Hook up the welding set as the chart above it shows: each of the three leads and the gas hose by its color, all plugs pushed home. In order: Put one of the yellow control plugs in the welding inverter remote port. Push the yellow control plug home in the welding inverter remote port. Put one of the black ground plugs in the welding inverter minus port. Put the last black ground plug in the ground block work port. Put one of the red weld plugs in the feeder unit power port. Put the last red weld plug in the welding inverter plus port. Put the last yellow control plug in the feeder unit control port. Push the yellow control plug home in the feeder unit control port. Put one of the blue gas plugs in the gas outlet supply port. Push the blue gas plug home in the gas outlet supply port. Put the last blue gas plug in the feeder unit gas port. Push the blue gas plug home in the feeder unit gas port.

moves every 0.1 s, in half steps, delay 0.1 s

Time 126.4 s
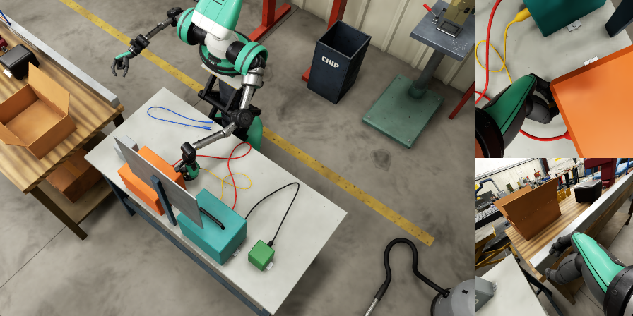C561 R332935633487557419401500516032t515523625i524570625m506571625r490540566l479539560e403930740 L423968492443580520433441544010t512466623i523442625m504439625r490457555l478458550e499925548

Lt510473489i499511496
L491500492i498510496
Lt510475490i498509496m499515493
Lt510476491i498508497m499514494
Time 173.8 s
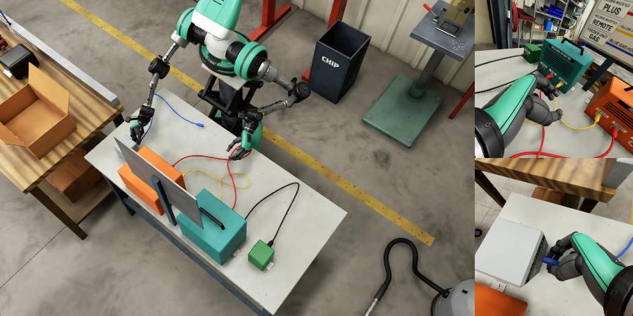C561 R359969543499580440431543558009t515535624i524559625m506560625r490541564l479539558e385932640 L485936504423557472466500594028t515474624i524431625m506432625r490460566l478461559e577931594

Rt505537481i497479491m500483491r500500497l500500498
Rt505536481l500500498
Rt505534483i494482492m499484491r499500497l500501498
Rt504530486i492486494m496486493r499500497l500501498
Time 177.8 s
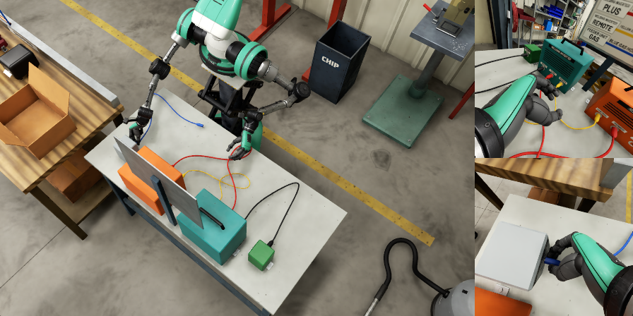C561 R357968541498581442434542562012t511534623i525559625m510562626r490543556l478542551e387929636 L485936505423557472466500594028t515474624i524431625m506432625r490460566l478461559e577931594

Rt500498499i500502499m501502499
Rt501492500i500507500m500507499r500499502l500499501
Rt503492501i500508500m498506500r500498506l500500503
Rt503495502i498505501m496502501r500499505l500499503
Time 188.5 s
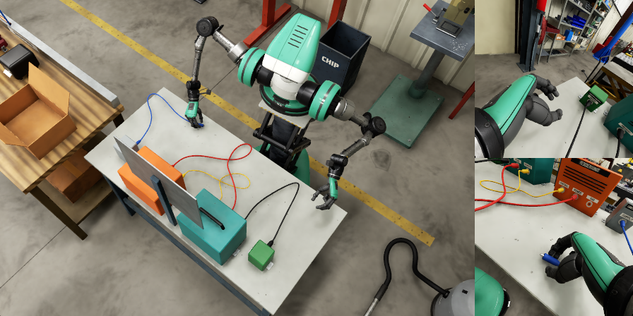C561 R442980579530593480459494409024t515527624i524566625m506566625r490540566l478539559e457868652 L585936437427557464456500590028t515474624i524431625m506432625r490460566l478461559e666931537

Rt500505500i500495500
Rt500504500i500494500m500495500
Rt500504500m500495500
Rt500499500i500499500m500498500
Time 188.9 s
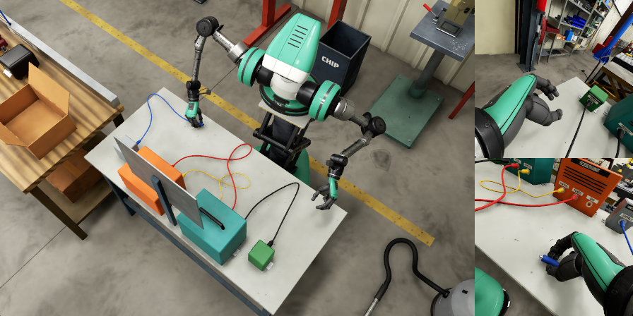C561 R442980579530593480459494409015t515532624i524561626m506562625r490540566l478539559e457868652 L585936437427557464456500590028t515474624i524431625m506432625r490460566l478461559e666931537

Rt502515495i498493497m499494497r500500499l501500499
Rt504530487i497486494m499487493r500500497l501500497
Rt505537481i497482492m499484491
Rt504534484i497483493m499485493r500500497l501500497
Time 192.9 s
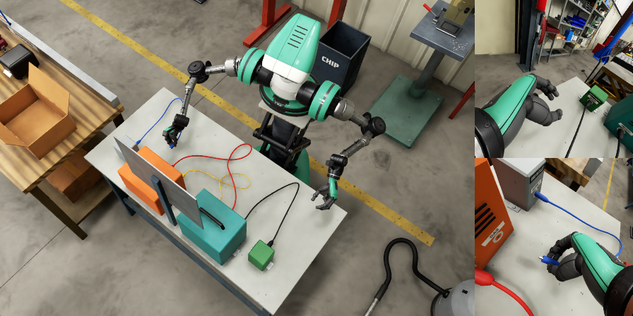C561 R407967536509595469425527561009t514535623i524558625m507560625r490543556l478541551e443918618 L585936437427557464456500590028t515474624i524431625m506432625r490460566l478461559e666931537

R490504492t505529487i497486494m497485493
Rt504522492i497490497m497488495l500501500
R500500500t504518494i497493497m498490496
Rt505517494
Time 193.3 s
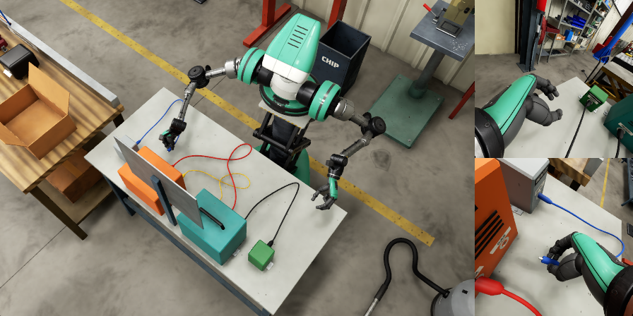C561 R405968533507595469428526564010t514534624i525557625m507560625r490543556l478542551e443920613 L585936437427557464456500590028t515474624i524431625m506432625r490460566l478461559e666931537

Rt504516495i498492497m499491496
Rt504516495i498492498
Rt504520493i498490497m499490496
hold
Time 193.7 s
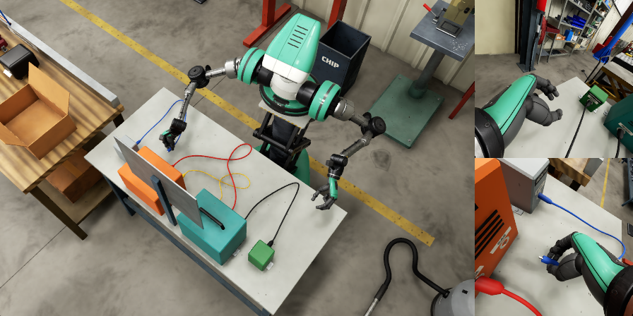C561 R405968533507595469427526564010t514534624i524558625m506560625r490543556l478542551e443920613 L585936437427557464456500590028t515474624i524431625m506432625r490460566l478461559e666931537

hold
R491498487503502498500t504519493
R482500474507504496500t504518494i498491497m500491496
R476500465505506494500e500500442
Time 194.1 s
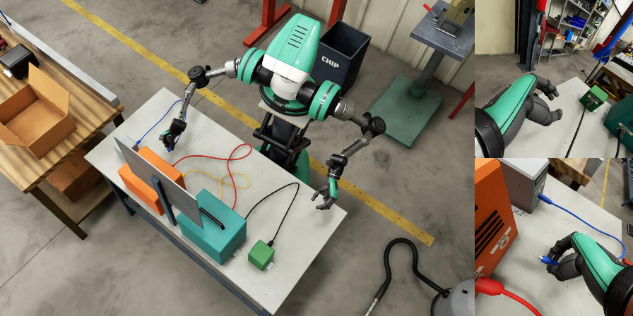C561 R404968532507595470428526564010t515534624i524558626m506560625r490543556l478542551e443920612 L585936438427557464456500590028t515474624i524431625m506432625r490460566l478461559e666931537

R476500465505506494500t503517494m499492496
R478498467505504497500
R480500470505504497500t503516495i499492497
R484498480503504498500
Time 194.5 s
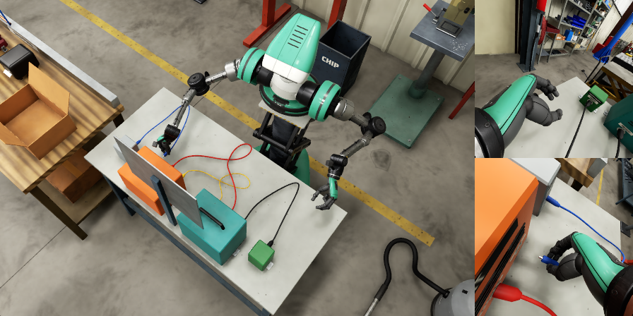C561 R399968525510596474431526568010t515534624i523558626m506560625r490543556l478542551e443920600 L585936437427557464456500590028t515474624i524431625m506432625r490460566l478461559e666931537

R490498490t503519493i498490496m500491496
R498500497t503518494i498491496m500492496
Rt503517494i498492497
Rt503518494
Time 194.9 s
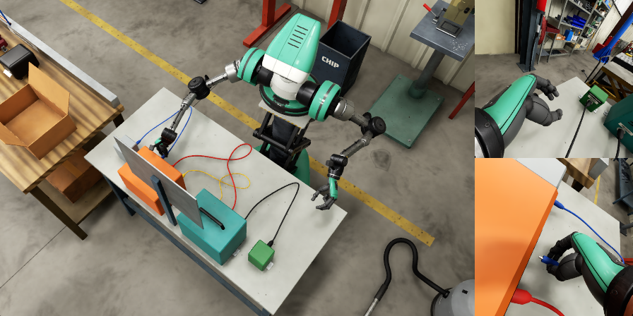C561 R397968522511596475433526569010t515533624i523558625m506560625r490543556l478542551e444920595 L585936437427557464456500590028t515474624i524431625m506432625r490460566l478461559e666931537

Rt504519493i499491497m499491496
Rt504520493i499490496
R499498498
R492498491498496501500t503520493
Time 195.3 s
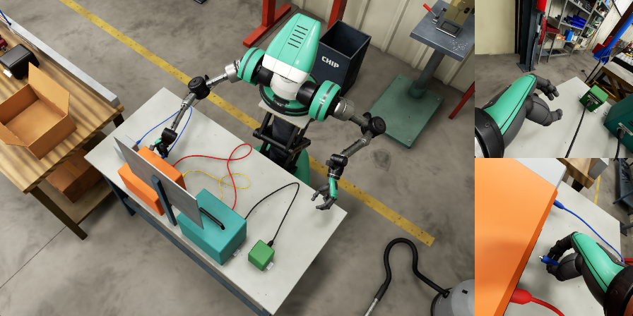C561 R397968522510596475433526569010t515534624i524558625m506560625r490543556l478542551e444920595 L585936437427557464456500590028t515474624i524431625m506432625r490460566l478461559e666931537

R484498484497494502500
R481498479497494502500
R483498478
R485498481
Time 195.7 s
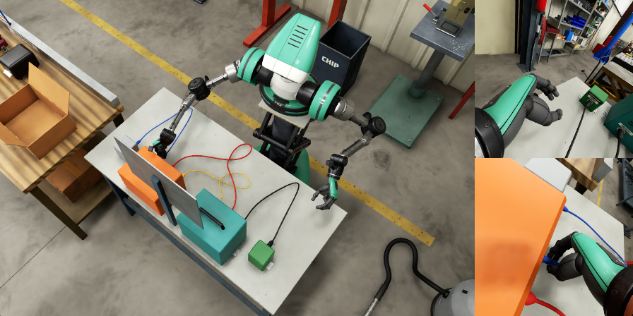C561 R395968519510596474430526567010t515534624i524558625m506560625r490543556l478542551e444920592 L585936437427557464456500590028t515474624i524431625m506432625r490460566l478461559e666931537

R489500488
R492500491
R494498492
R496498491
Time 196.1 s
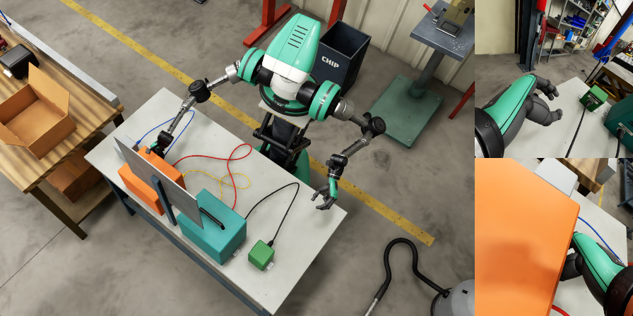C561 R392968516510596473430526566010t515534624i524558625m506560625r490543556l478542551e445919588 L585936437427557464456500590028t515474624i524431625m506432625r490460566l478461559e666931537

R495498489t504523491i497488496m500489495
R496498491t505526489i497487495m500487494
Rt506529488i497485494m500486493
Rt506528488
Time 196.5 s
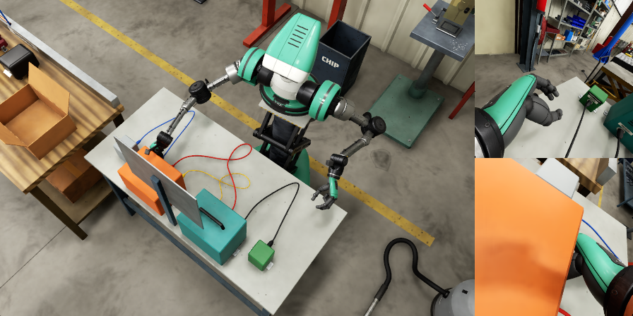C561 R391968515510596474430526567010t514534624i523558625m506560625r490543556l478542551e446918586 L585936438427557464456500590028t515474624i524431625m506432625r490460566l478461559e666931537

R498498494498500501500
Rt506530486i498484493m498485492
R498498489t508537480i497480491m498481490
R497500488t508538479i497479490m499480489
R495500486
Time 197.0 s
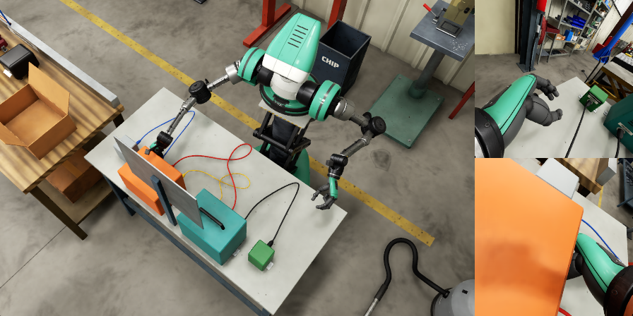C561 R391968515510596474430526567009t513535624i521558625m505560625r490543556l478542551e446918586 L585936438427557464456500590028t515474624i524431625m506432625r490460566l478461559e666931537

R494500487t509538479i501478490
hold
hold
Ri503477490
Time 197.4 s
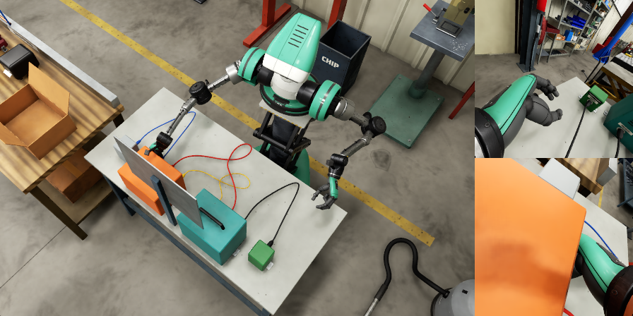C561 R391968514510596473430526567009t511535623i516559625m503559625r490543556l478542551e446918584 L585936438426557464456500590028t515474624i524431625m506432625r490460566l478461559e666931537

hold
hold
Ri494480490
hold
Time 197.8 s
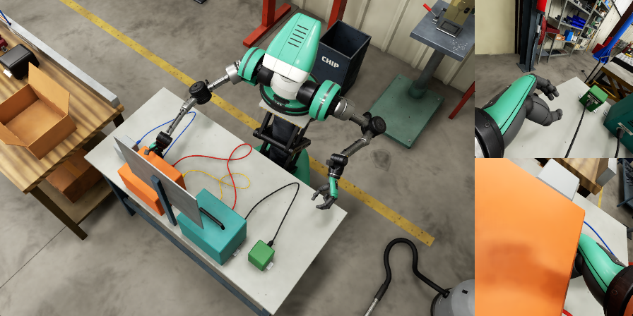C561 R390968515510596474430526567008t511535623i527556625m503559625r490543556l478542551e446918584 L585936438426557464456500590028t515474624i524431625m506432625r490460566l478461559e666931537

hold
Rt512538479i491483492
hold
R499502484497498502500t513539479i492482491m502479488
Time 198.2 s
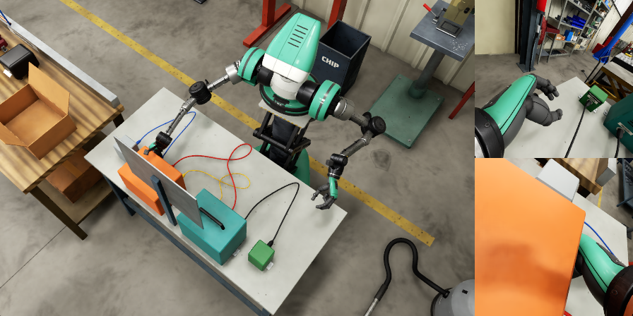C561 R390968515510596474430525567007t510535623i528555624m503560625r490543556l478542551e446918584 L585936438427557464456500590028t515474624i524431625m506432625r490460566l478461559e666931537

R498502482495498503500
R495502482495498503500
R497504485497500502500t507531482i501481492m502483491
R498510489498500501500t504519489i503483493m501495498l501499500
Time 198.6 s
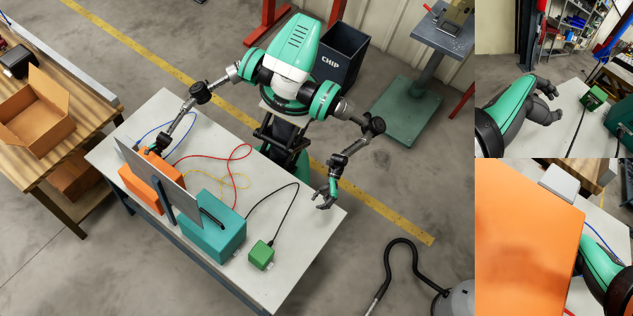C561 R390967513508595471429526566000t515549619i517556624m504548619r490543556l478542551e446917584 L585936438426557464456500590028t515474624i524431625m506432625r490460566l478461559e666931537

Rt500486506i507502501m502511507r500499503l501498503
Rt500492506i505505501m502506506r500497510l501497509
Rm501503505
Rt498499502
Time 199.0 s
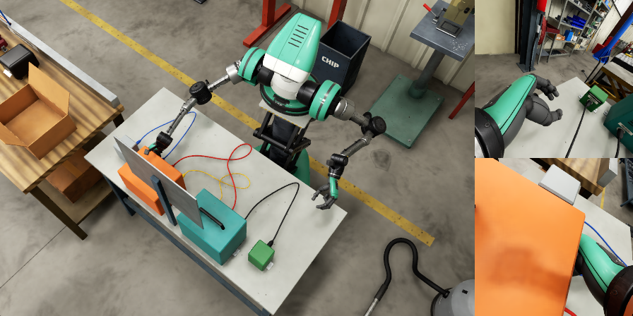C561 R390966512507595471429526566000t517544622i523557625m505550622r490541560l479540554e446917584 L585936438426557464456500590028t515474624i524431625m506432625r490460566l478461559e666931537

Rt499504499i500499500m500503502
Rt499505498i500498500m500503501r500500499l500500499
R498508494t499506498i500497500m500502501l500500498
R497502499t500506497r500500498
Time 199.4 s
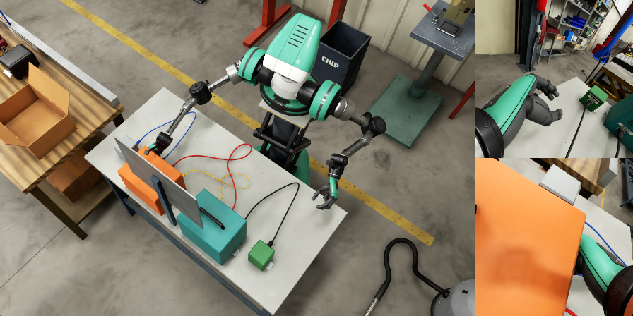C561 R390966512507595471429526566000t516544624i523558625m505549622r490540566l479539559e446917583 L585936438426557464456500590028t515474624i524431625m506432625r490460566l478461559e666931537

R497496502t500507497i500496499m500500501r500501498l500500498
R496490505t500508497r500501498
R496486505t500508497i500496498m500499499
R499484506t500509497m500498499r500500499l501501499
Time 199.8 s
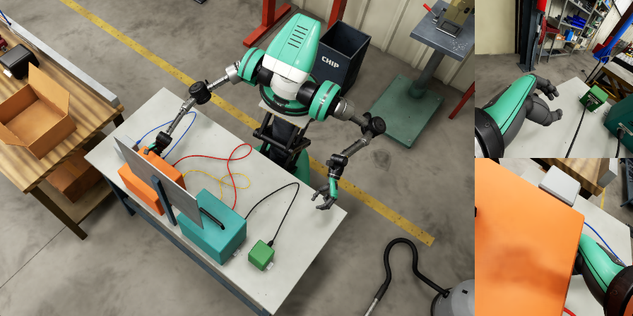C561 R389966513507595471429526566000t517546623i523556625m505550624r490541563l478539557e446917584 L585936437427557464456500590028t515474624i524431625m506432625r490460566l478461559e666931537

R500488507497500502500t499507497
R504494509487502509500t499500499i500500499m501503500r500500501l501500501
R506500513480502513500t498492501i500501500m501506501r500500502l500500502
R508502516474504515500t498483502i500508501m501514502r500499503e489516573
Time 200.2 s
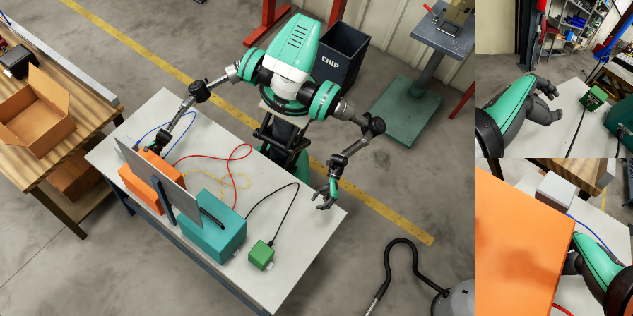C561 R389963514505594467429526565000t517546623i524557624m506551623r490541562l479540556e445918589 L585936437427557464456500590028t515474624i524431625m506432625r490460566l478461559e666931537

R508500516474504515500t498489502i500503501m500508502r500500502l500500502e492510573
R508502516474504515500t499489501i500507501m500509501r500500502
R508500512480502513500t500492500i500506500m500506500r500500501
R504500507488500508500i500505500l500499501
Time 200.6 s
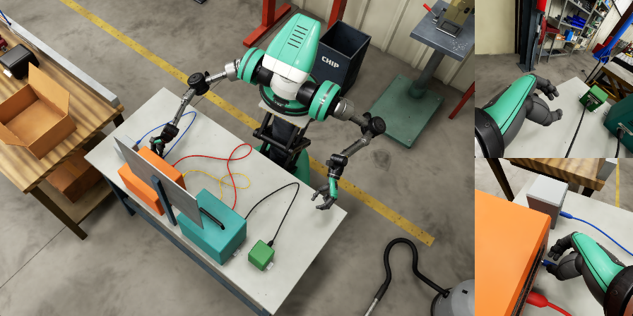C561 R391963516494587451428530562014t515533625i524562625m506562625r490541565l479540559e443921603 L585936437427557464456500590028t515474624i524431625m506432625r490460566l478461559e666931537

hold
Rt500499500
hold
hold
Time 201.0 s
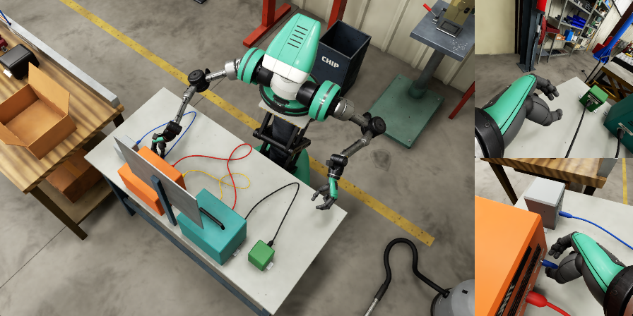C561 R391963517491584446427531560026t515526624i524567625m507567625r490540566l478539560e443921607 L585936437427557464456500590028t515474624i524431625m506432625r490460566l478461559e666931537

R504514499495502503500
R508530497490506510500
R509534496488506511500
R507526496491504508500
R503516498
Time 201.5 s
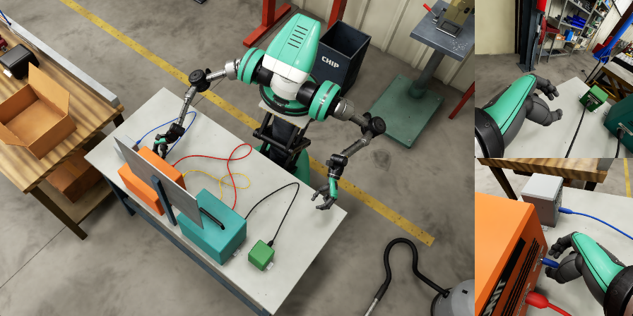C561 R392968516486580442427531561026t515526624i524567625m507567625r490540566l478539560e444923609 L585936437427557464456500590028t515474624i524431625m506432625r490460566l478461559e666931537

R503508498497500502500
R502502499498500501500
hold
hold
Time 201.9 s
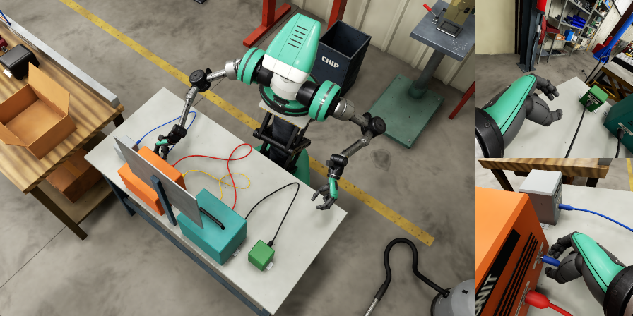C561 R393970516484578440427531560026t515526624i524567625m507567625r490540566l478539560e444924610 L585936437427557464456500590028t515474624i524431625m506432625r490460566l478461559e666931537

Rt500503500i500498500m500497500
Rt500506500i500496500m500495500
Ri500496500
Rt500505500i500496500m500495500
Rt500505500i500496500m500495500
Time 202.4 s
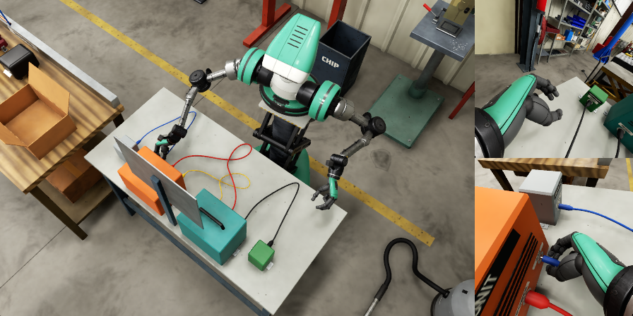C561 R393970516484578440427531560016t515531624i524563625m507563625r490540566l478539560e444924610 L585936437427557464456500590028t515474624i524431625m506432625r490460566l478461559e666931537

Ri500495500
R500500500t501507498i499497499m499497498l500500499
Rt503523491i498490496m499490495r500500497l501501498
Rt504533484i497485494m499485492l501500497
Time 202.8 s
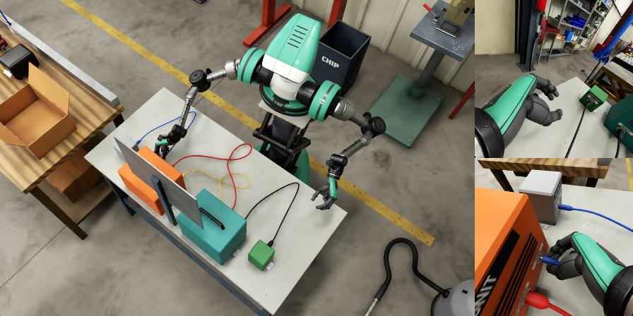C561 R393970516484578440427531560012t515534625i523561625m506560625r490540566l478539559e444924610 L585936437427557464456500590028t515474624i524431625m506432625r490460566l478461559e666931537

R499500498t504530486i498486494r500500497l501501497
Rt504531485i498484493m499483492r500500497
Ri498483493r500500497l501500498
Rt504530486i497484494m499484492r500500497l500500498
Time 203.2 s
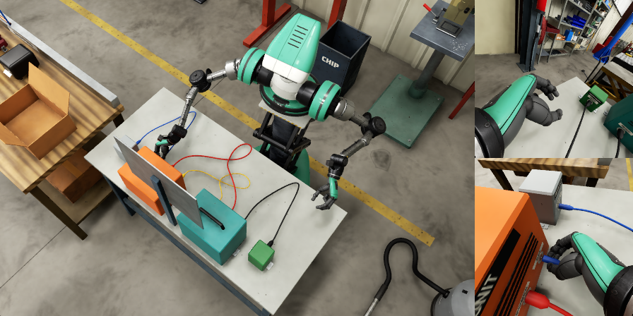C561 R393970515484578440427531561009t515536624i524560625m507560625r490540562l479540556e444924610 L585936437427557464456500590028t515474624i524431625m506432625r490460566l478461559e666931537

Rt504529487i497485495m499485493r500500497l500500498
Rt503527488i497486495l500500498
Rt503525489i498487495m498486494r500501497l500501498
Rt503523490i498488495m498487494l500501498
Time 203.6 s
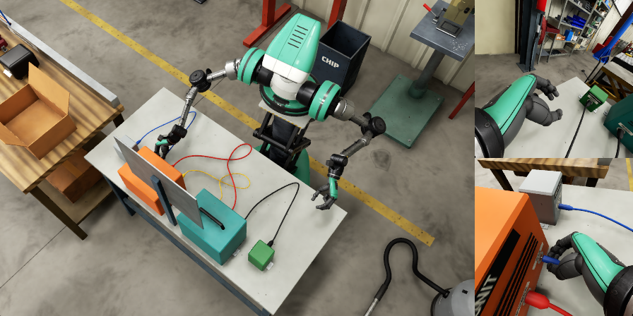C561 R393970516484578440427531561009t515536624i523560625m507560625r490540559l479540553e444924610 L585936437427557464456500590028t515474624i524431625m506432625r490460566l478461559e666931537

R499498498502500499500t503521492i499489496m499488495
R499496498505500494500m500489495r499501499l500501499
R499492498512502489500t503526488i498487495m500486493
R499490496515502487500t505537480i497481492m498481489r500502499
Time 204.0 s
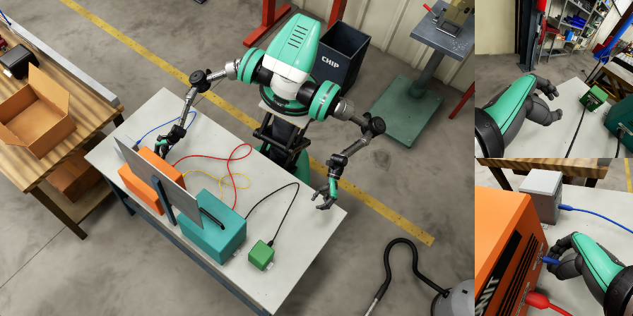C561 R392970516486580442428531561010t515535624i524560625m507560625r490541557l478541551e444924609 L585936437427557464456500590028t515474624i524431625m506432625r490460566l478461559e666931537

R498490494515502487500t506538479i496480492m498480489
R497492492509500492500t506539479m496479489
R496496491i495480491
R496500491
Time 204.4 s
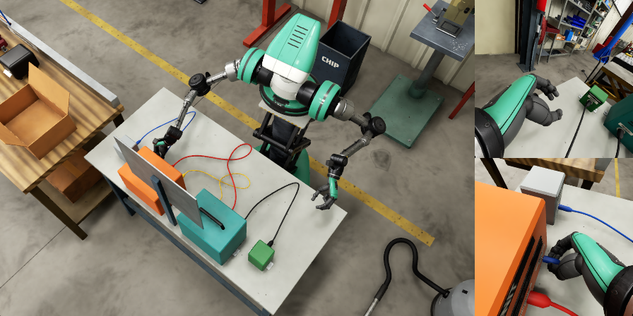C561 R392968515491586450430531565009t514537624i522560625m505560625r490543556l478542551e444923603 L585936437427557464456500590028t515474624i524431625m506432625r490460566l478461559e666931537

R495500489500500500500
hold
Ri501478491
hold
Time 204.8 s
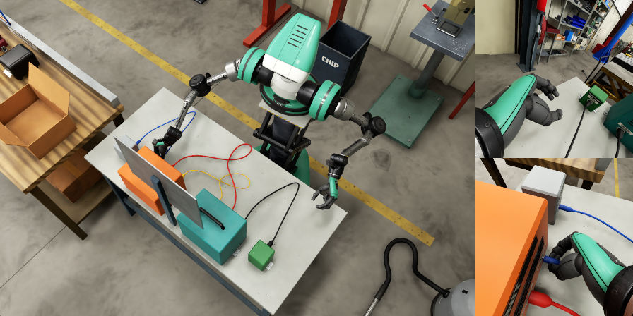C561 R392968515491586450431530565008t513536624i520560625m504560625r490543556l478542551e444923601 L585936438426557464456500590028t515474624i524431625m506432625r490460566l478461559e666931537

hold
Rt508538479i492482492m500478488r499500500
hold
hold
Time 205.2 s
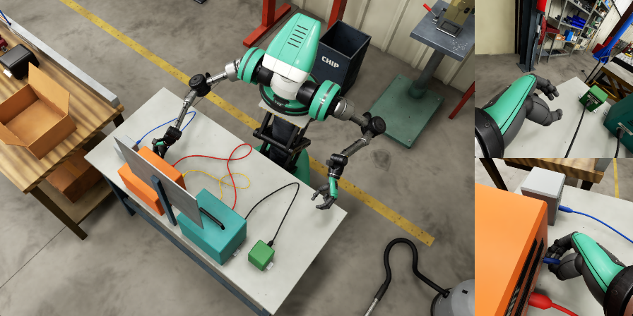C561 R391968515490586450431530566007t511537623i527557625m506561626r490543556l478542551e444923601 L585936438427557464456500590028t515474624i524431625m506432625r490460566l478461559e666931537

R499506491
R499508491t512538479i495481491m498477486
R498508489
R498506487
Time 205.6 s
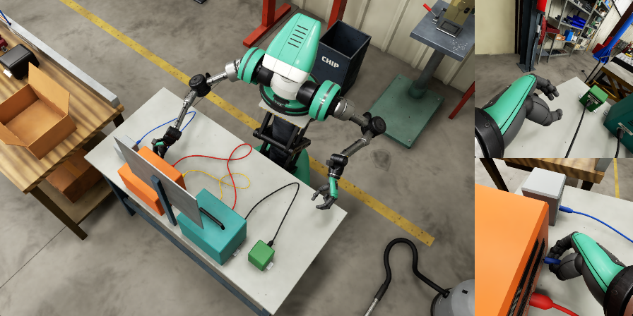C561 R391968515490586450431530565008t510537623i522559625m507561626r490543556l478542551e444923601 L585936438426557464456500590028t515474624i524431625m506432625r490460566l478461559e666931537

hold
Rt514538479
R498506489
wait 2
R495506486t515538479m498476486
R495504482
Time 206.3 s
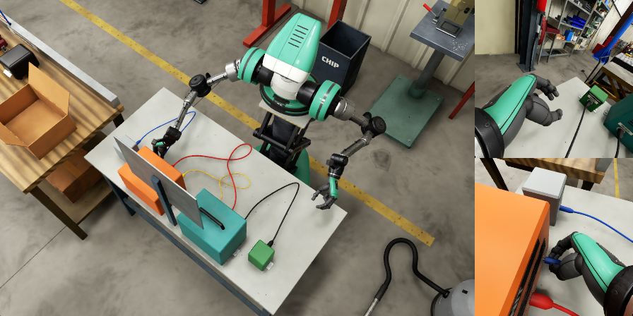C561 R391968514490586450431530565008t510537623i521559625m507561626r490543556l478542551e444923600 L585936438426557464456500590028t515474624i524431625m506432625r490460566l478461559e666931537

R493504478
R490504478
R491506480
R493504483t510538479m499479488
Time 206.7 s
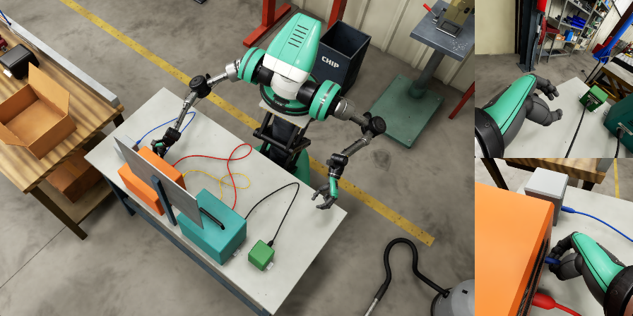C561 R390968513490586450431530566008t510537623i520559625m506560626r490543556l478542551e445923599 L585936438426557464456500590028t515474624i524431625m506432625r490460566l478461559e666931537

hold
hold
hold
R499504488
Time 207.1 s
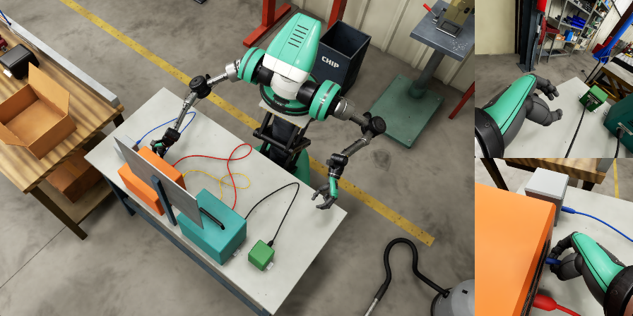C561 R390968513490586450431530566008t507537623i520559624m509561626r490543556l478542551e445923598 L585936438426557464456500590028t515474624i524431625m506432625r490460566l478461559e666931537

R502502492
R503502493
R505502497t509530486i500485494m496483491
Rt503511497i500495499m498494498
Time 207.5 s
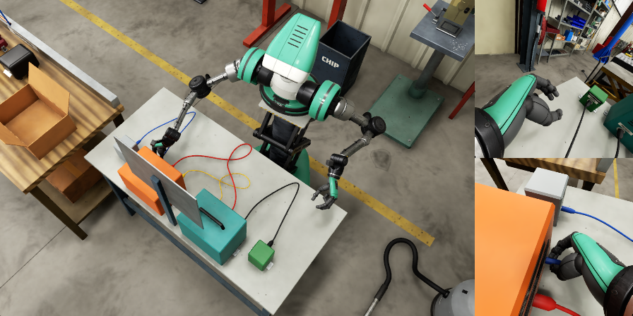C561 R390968513490586450431530566008t508537623i521559624m509561626r490543556l478542551e445923599 L585936438427557464456500590028t515474624i524431625m506432625r490460566l478461559e666931537

Rt499500500i499500500m501500500
R502502496t499499500i499501500m501501500
Rt500498499i499501499m501501499
Rt500498499i499502499m500501499
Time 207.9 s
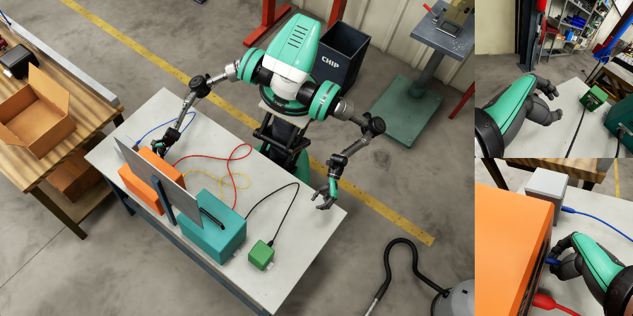C561 R390968513490586450431530565012t507535623i521561625m509563627r490543556l478542551e444924600 L585936437427557464456500590028t515474624i524431625m506432625r490460566l478461559e666931537

Rt502493500i499506500m500504499r500499501l500499501
Rt504492501i501510501m499504499r500500503l500499504
Rt505494501i502509501m499502499r500499504l500499503
Rt505497501i501504501r500498507l501499506
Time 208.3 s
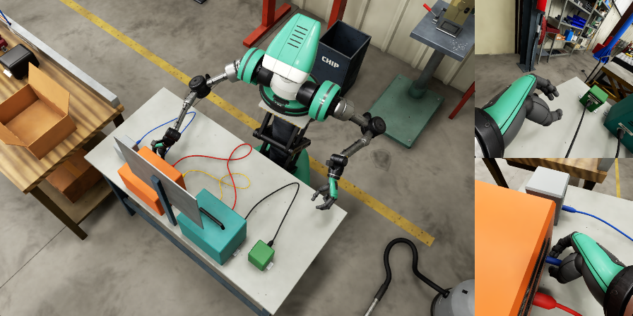C561 R390968513491586450430531565023t509529623i521566625m509568626r490542557l478541553e445924599 L585936437427557464456500590028t515474624i524431625m506432625r490460566l478461559e666931537

Ri501499500m499499500l501499504
Ri501497500m499499500r500499505l501499504
Rt501500500m499499500
hold
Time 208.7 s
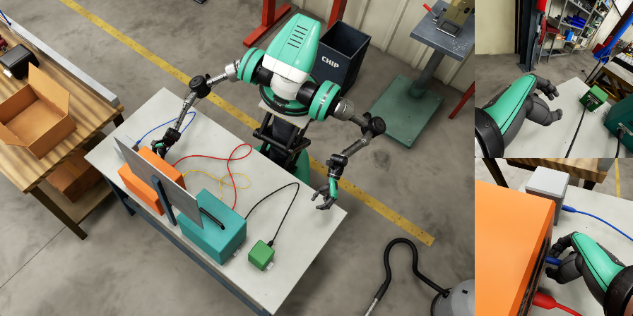C561 R390968513491586450430531565027t514526624i523569625m507568625r490540564l478539558e445924600 L585936437427557464456500590028t515474624i524431625m506432625r490460566l478461559e666931537

Ri501499500m499500500
R501498502
R502486506
R502472513
R502458521e490480524
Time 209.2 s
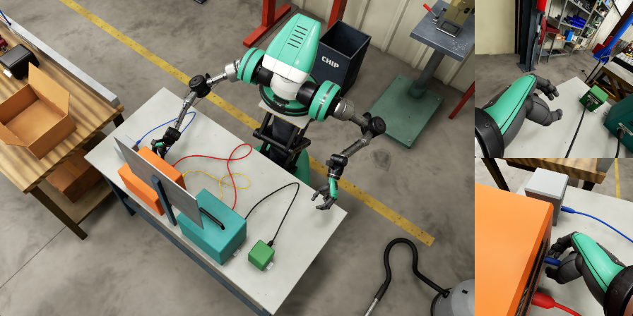C561 R391967514491586450430530565026t514526624i524567625m506567625r490540566l479539559e444923600 L585936437427557464456500590028t515474624i524431625m506432625r490460566l478461559e666931537

R507452529
R522446543
R537444557500498500500t501497500i500503500m500503500
R549442566498494504500
